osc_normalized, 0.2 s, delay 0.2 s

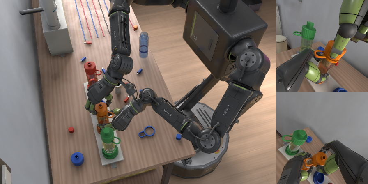R 573 40 178, 2 -4 -100, 100 8 2, 41, tips 13 19 124, 23 75 125, 6 75 125, -10 43 56, -22 41 51. L 573 43 78, 63 -53 -56, -64 -76 0, 41, tips 15 -16 125, 24 -72 125, 6 -73 125, -10 -43 56, -22 -42 51. Base. Camera 700 644 1120, -25 -53 -81, -90 43 0

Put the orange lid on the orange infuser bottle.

[-0.011, 0.001, -0.010, 0.007, 0.008, -0.505, 0.45, 0.000, 0.000, 0.000, 0.000, 0.000, 0.000, 0.000, 0.000, 0.000, 0.000, 0.000, 0.000, 0.000, 0.000, 0.000, -0.001, 0.003, 0.000, 0.000, 0.000, 0.000, 0.45, 0.000, 0.000, 0.000, 0.000, 0.000, 0.000, 0.000, 0.000, 0.000, 0.000, 0.000, 0.000, 0.000, 0.000, 0.000, 0.000, 0.000, 0.000]
